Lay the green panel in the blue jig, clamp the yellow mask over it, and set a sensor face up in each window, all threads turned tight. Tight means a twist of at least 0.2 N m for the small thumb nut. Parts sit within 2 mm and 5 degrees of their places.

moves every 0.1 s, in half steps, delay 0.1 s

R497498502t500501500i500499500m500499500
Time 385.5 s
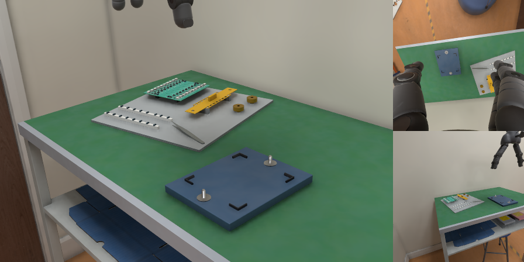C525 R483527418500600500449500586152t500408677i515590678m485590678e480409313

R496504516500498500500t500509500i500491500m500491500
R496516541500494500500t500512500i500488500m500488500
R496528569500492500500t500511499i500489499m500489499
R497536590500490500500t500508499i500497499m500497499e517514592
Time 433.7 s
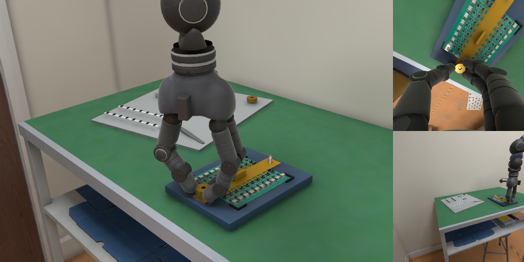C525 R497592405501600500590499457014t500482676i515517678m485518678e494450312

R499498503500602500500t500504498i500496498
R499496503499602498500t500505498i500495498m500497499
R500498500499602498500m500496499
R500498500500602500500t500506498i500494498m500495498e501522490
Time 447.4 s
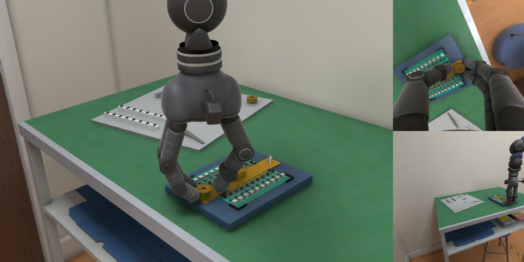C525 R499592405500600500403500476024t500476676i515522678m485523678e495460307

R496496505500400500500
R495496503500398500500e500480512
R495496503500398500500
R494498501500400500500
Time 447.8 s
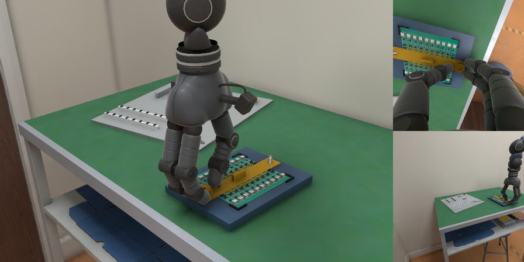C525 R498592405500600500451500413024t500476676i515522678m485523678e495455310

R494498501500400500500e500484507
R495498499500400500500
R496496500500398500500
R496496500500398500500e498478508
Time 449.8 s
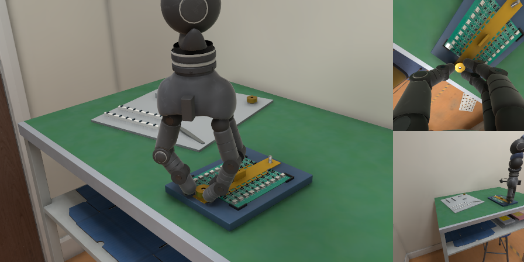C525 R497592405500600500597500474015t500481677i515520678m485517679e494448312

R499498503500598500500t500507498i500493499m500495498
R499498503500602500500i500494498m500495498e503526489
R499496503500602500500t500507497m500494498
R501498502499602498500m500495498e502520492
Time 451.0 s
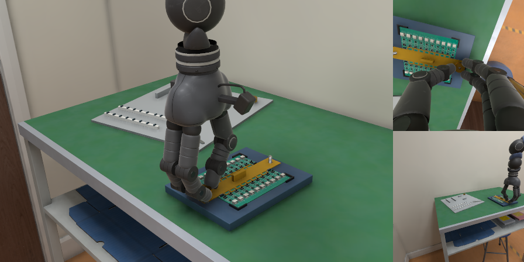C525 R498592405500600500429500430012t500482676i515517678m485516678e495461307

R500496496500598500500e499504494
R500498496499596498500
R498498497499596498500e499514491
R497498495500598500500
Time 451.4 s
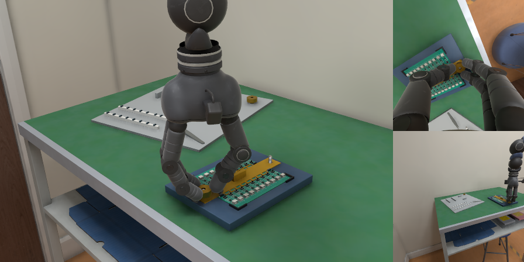C525 R499592405500600500400500494011t500483676i515517678m485516678e495463305

R497498495500600500500e498518489
R495498496499600498500
R494496497499600498500
R494498497500602500500e499518494
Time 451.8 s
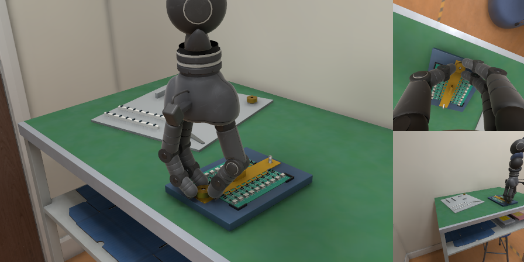C525 R499592404501600500426500568011t500483676i515517678m485516678e494467303

R494498497500602500500
R495496499500602500500
R493498500500600500500e499518491
R493498500500600500500
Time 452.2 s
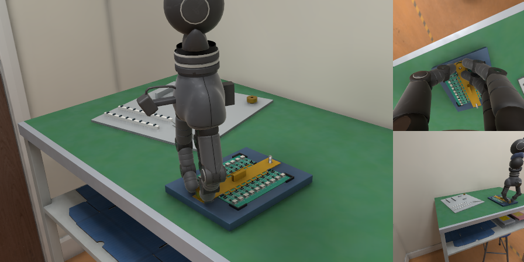C525 R498592404500600500482500598011t500483676i515517678m485516678e494470302

R494496501500600500500
R494498501500600500500
R494498501500598500500
R495496503500598500500
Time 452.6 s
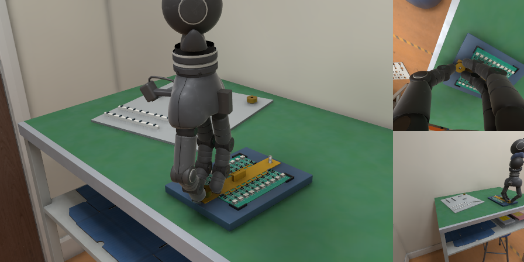C525 R498592404500600501551499586011t500483676i515517678m485516678e494474301

R495498503500598500500t500506498i500493498m500493498
R497496502499568498500e503498505
R497498502499530498500
hold
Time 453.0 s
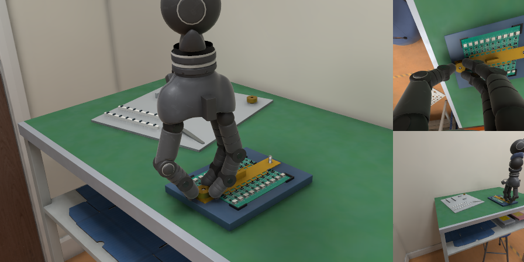C525 R497592404500600500592499538011t500483676i515517678m485516678e494476301

Rt500505498i500495498m500495498
hold
Rt500502499i500498499m500498499e500494500
R496496500500498500500t500499500i500501500m500501500e502486499
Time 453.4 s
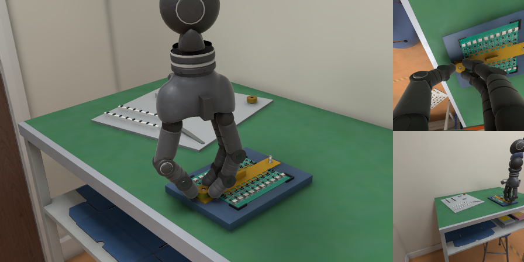C525 R497592404501600500593499536011t500483676i515517678m485516678e494475301

R496496500500496500500t500498500i500502500m500502500
R498498501500492500500t500497500i500503500m500503500
R499500498500464500500t500496500i500504500m500504500e500480507
R499496498500428500500
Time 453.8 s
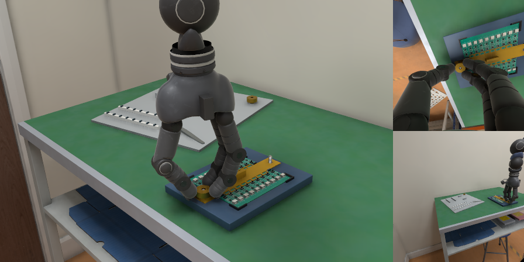C525 R497592404501600500592499539016t500481676i515519678m485518678e494473302

R500494500500406500500e500478500
R499496498498402501500t500499500m500502500
R501498497498402501500t500499500m500501500
R500500500500402500500t500499500e499490503
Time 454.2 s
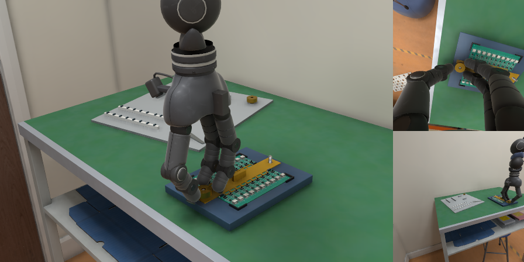C525 R498592404501600500555500584022t500478676i515522678m485522678e495468303

R501496502500402500500
R501496502500400500500t500499500e500486504
R501496502500402500500
R501496502500404500500e500484504
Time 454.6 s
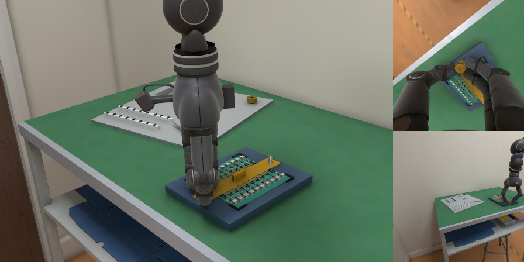C525 R498592404500600500486500599023t500477676i515522678m485522678e495465304

R499496503500408500500
R499496503500408500500
R498498501500406500500
R499496503500402500500
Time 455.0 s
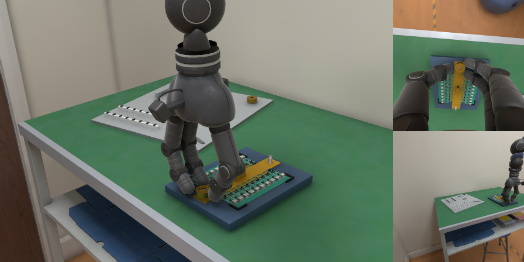C525 R499592404500600500427500568024t500476676i515522678m485522678e495462305

R500496504500400500500
R499496503500398500500
R498496504500398500500e500484512
R498498504500398500500
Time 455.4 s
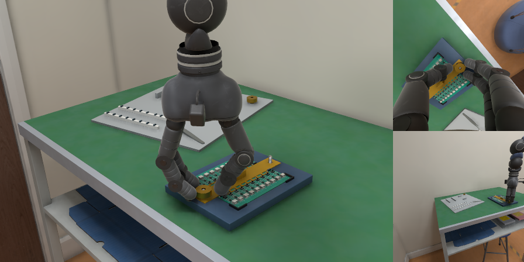C525 R499592405500600500400500504024t500476676i515522678m485522678e495460306

R496498505500398500500
R495496503500398500500e500480516
R495496503500398500500
R495496503500396500500
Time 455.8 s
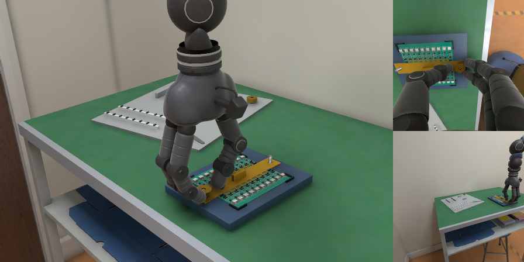C525 R499592405500600500424500435024t500476676i515522678m485522678e495456309

R496498500500396500500e499482510
R494496501500398500500
R494496501500398500500
R494496501500396500500e499480510
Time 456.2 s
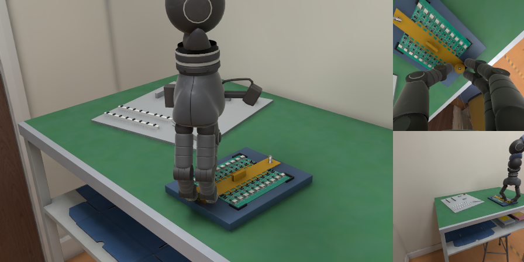C525 R498592406500600500488500401024t500476676i515522678m485522678e495451312

R495498499500396500500
R495496499500398500500e497478511
R495498499500398500500
R496496498500396500500e497478511
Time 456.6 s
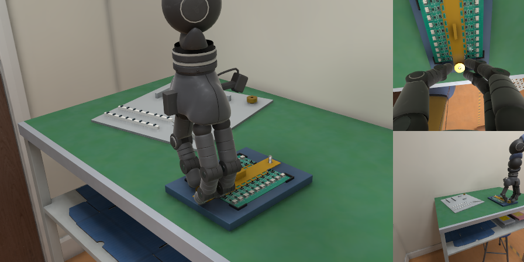C525 R497592405500600500558500419024t500476676i515522678m485522678e494446315

R497496499500398500500
R496496498500416500500
R497498499500454500500
hold
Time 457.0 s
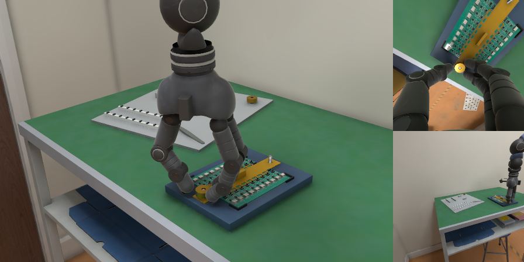C525 R497592405501600500597499475024t500476676i515522678m485522678e493441317

hold
hold
Rt500504500i500495500m500495500
hold
Rt500504500i500495500m500495500
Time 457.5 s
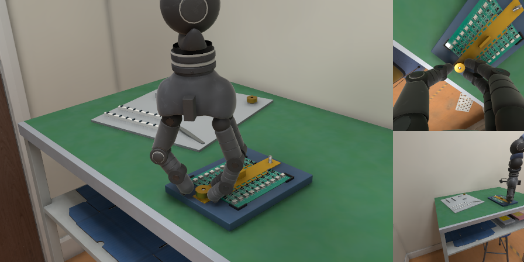C525 R497592405501600500598499481020t500478676i515520678m485520678e493441317

Rt500504500i500495500m500495500
Rt500504500i500499500m500499500
Rt500502499i500498499m500497499
Rt500509496i500492497m500492497
Rt500516492i500486494m500486494
Rt500518492i500484494m500485494
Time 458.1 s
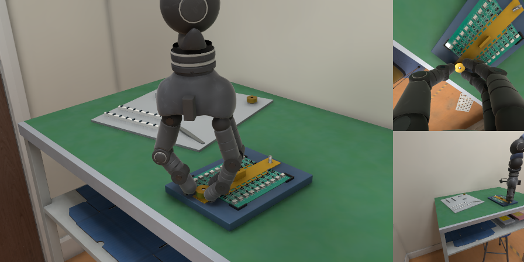C525 R497592405501600500598499481013t500482676i515518678m485517678e493441317

Rt500518492m500486494
hold
Rt500517493
Ri500485494
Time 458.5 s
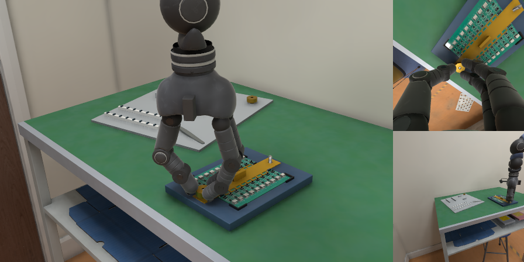C525 R497592405501600500598499481009t500484675i515516678m485514677e493441317

R498500501500512500500t500514494i500486494m500488495
R498502501500538500500t500510496i500489496m500491497
R498504501500560500500t500506498i500492497m500494498
R498506501500568500500t500503499i500495498m500497499
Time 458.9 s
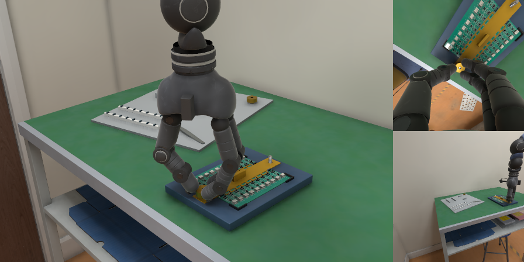C525 R497592405500600500595500470008t500484675i515516678m485514677e494442316

R499506503500570500500t500501500i500497499m500498500
R499506503499570498500
R499506503499570498500t500503499i500496499m500497499
R498506501500570500500t500504499m500496499
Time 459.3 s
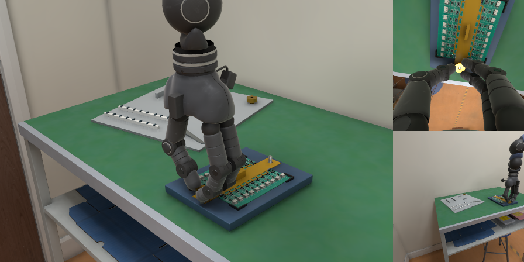C525 R497592405500600500570500429011t500483676i515516678m485515678e494447314

R498506501500570500500t500505498i500495498m500495498
R500506500500570500500t500506498i500494498
R500508500500570500500i500493498m500494498
R500506500499570498500
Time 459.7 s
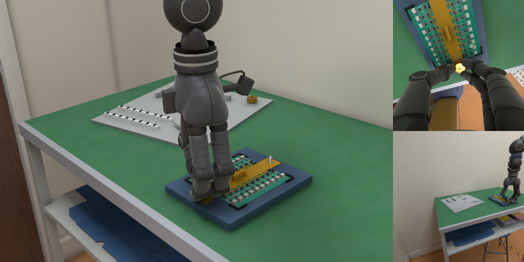C525 R498593406500600500521500402010t500483675i515516678m485515677e495452311

R500506500499570498500t500508498i500492497m500493498
R500508500500570500500
R500506500500570500500t500509497i500491497m500492498
R500506500499570498500
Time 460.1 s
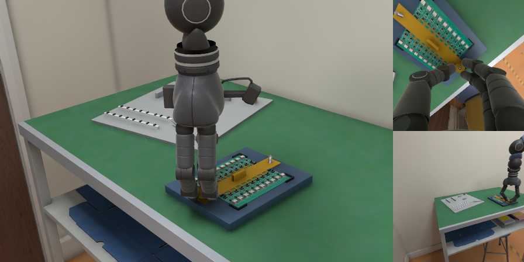C525 R498593406500600500472500404010t500483675i515516677m485515677e495456309

R500508500499570498500t500510496i500490496m500490497
R499506498500570500500
R499506498500570500500t500511496i500488495m500489496
R499508498500570500500
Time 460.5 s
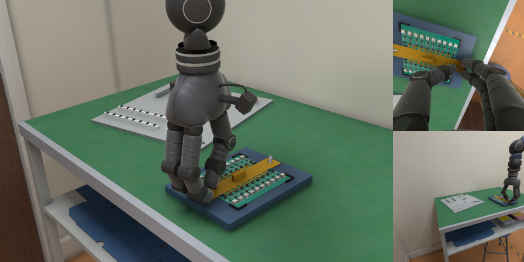C525 R499593405500600500434500425009t500484675i515516677m485515678e495459308

R499508498500570500500t500513495i500487495m500488495
R499506498499570498500
R499506498499570498500
R499506498500570500500t500515494i500485494m500487495
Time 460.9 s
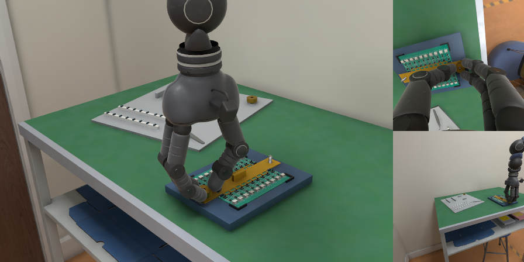C525 R499593405500600500404500471009t500484675i515516677m485515677e495464305

R498506497500570500500
R498508497500570500500
R496508498500570500500
R496506498500570500500
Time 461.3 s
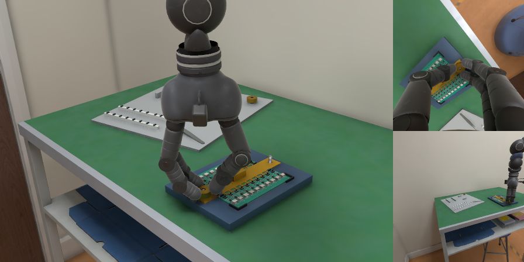C525 R499593405500600501401500514009t500484675i515516677m485515677e495467304

R496506498498570501500
R496508498498570501500
R496508498500570500500
R496508498500570500500
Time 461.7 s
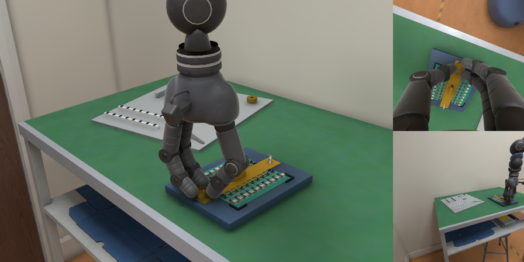C525 R499593404500600500424500565009t500484675i515516677m485515677e494471302

R496506498500570500500
R495506499500570500500
R495508499500570500500
R496508500500570500500
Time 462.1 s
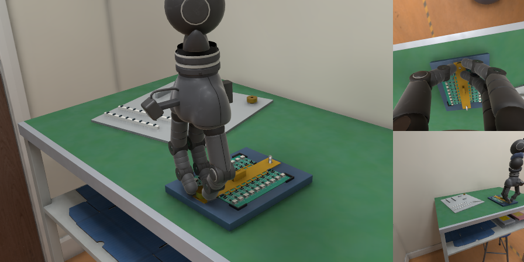C525 R498593404500600501458500591009t500484675i515515677m485515677e494474301

R496508500500570500500
R496506500500570500500
R496506500500570500500
R496508500500570500500
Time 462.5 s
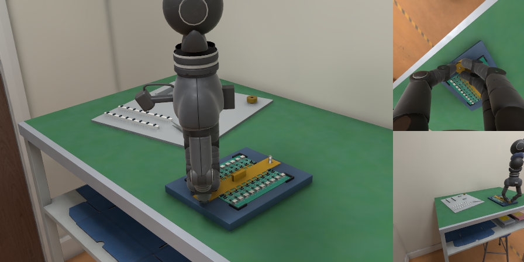C525 R498593404501600501512499599008t500484675i515515677m485515677e494478300

R496508500500570500500m500486495
R496508500500572500500
R496506500500564500500
R496508500500546500500t500513495i500491497m500486495
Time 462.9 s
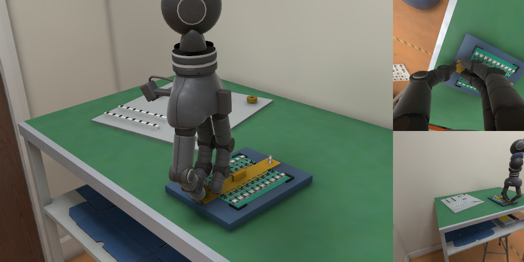C525 R498592404501600500557499582008t500484675i515513677m485516678e494480300

R497508499500532500500t500509497i500494498m500489496
R498498501500498500500t500507498i500496499m500490497
Rt500503499i500500499m500492497
Rt500501500i500502500m500494498
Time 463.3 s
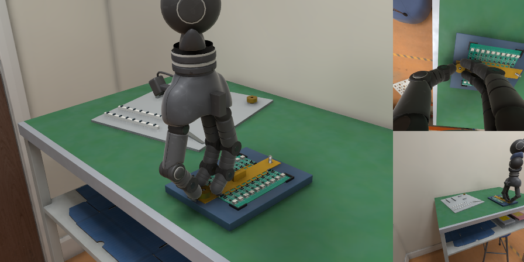C525 R497592404500600500567500574009t500484675i515513677m485517678e494481300

hold
hold
R498496501500500500500
hold
hold
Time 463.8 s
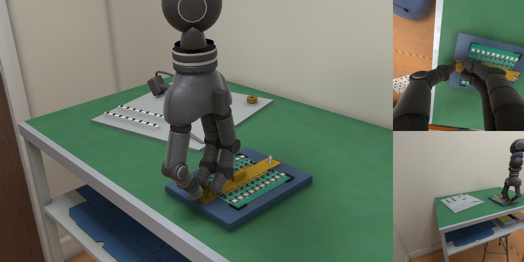C525 R498592404500600500565500576010t500482676i515514676m485515678e494481300

Rt500503499i500500501m500497499
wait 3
R498498501
Rt500503499
Rt500502499m500498499
R496500500t500501500m500499500e500496500
R496502500500502500500t500499500i500501500m500502500e501488502
R496502500t500497500i500503500m500503500
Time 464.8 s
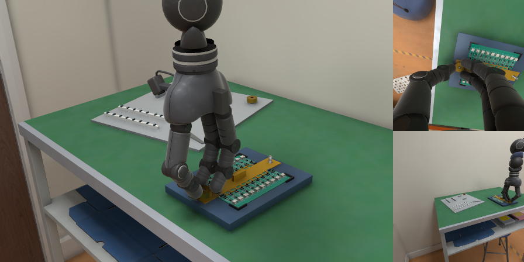C525 R498592404500600500565500576009t500482676i515514677m485515677e494480300

Rt500496500i500505500m500505500
Rt500493500i500509500m500508500
Rt500491500i500513501m500513501
Ri500511501
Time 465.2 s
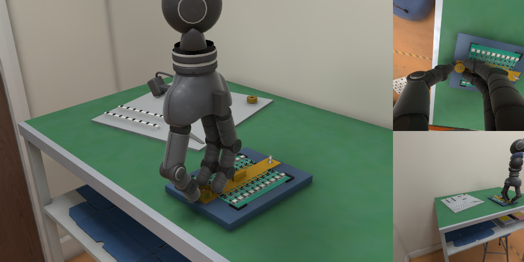C525 R497592404500600500565500576021t500477676i515520677m485521677e494479300

Ri500506501m500505501
hold
Rm500499500
Rt500500501i500499500e500492500
R498488504e504474507
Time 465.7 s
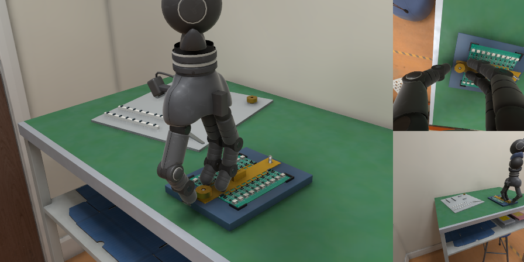C525 R497592404500600500565500576034t500471676i515528678m485528678e494479300

R501464513499496498500
R506452534499486498500e508420542
R516458567500468500500e512390583
R527472593500452500500e512410609
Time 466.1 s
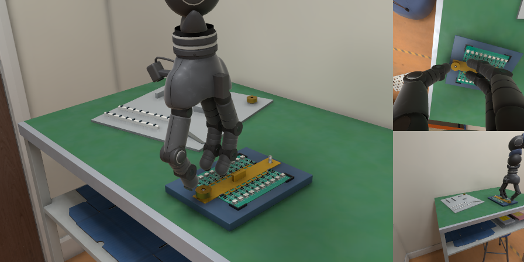C525 R499586409501600500560499580034t500471677i515527678m485528678e495470304

R529486606500444500500e511458610
R530494607500444500500
R530498607500444500500
R530496607502444499500
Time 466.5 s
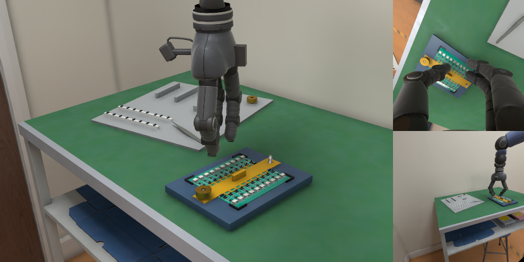C525 R505584431500600500524500597034t500471677i515527678m485528678e497456327

R529496608502442499500e496494609
R530496610501442497500e491494616
R528496611501444497500e487498616
R529496608502444499500e484510611
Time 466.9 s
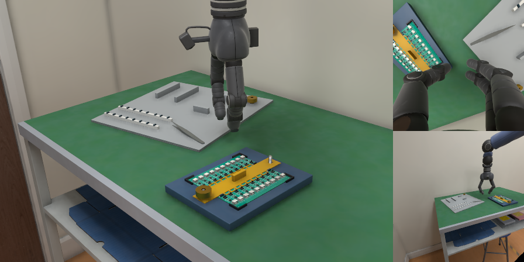C525 R513584456500600500478500598034t500471677i515527678m485528678e496454357

R530496607502444499500e479510610
R530496607501444497500
R530496610501442497500
R530494610501442497500
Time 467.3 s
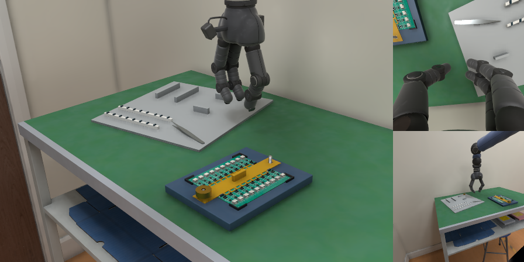C525 R519584476499600500445500584034t500471677i515527678m485528678e492455375

R530494610501444497500
R529498606501444497500
R526506600501446497500
R522516585501454497500e440556611
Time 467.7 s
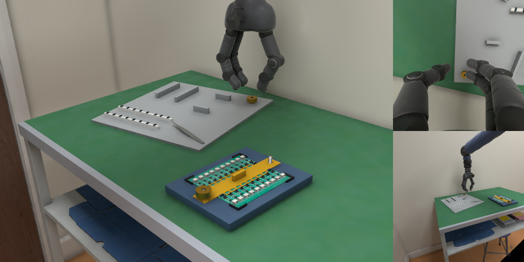C525 R525584499499600499416500555034t500471677i515527678m485528678e482457401

R512530553501472497500e460562574
R506534522501486497500
R501522502
hold
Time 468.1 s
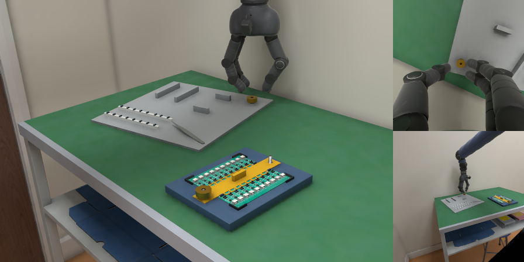C525 R528591508500600499407500538034t500471677i515527678m485528678e473467418

hold
hold
R497498499
hold
R497498499
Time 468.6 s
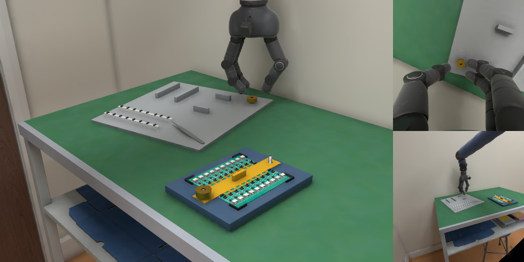C525 R528590508500600500408501538034t500471677i515527678m485528678e474466417

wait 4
R496498498
hold
hold
hold
